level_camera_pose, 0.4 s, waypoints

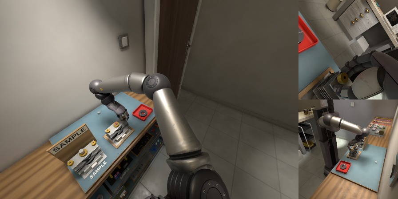R -145 464 367, 0 100 0, 88 0 -47, 25, tips 13 20 105, 20 58 105, 5 59 105, -8 34 55. Base. Camera 584, 0 67 74, 100 0 0
R464616342500600500588500453025t500500500i500500500m500500500r500500500 B500500500

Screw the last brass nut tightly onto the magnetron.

R464616342500600500587500549025
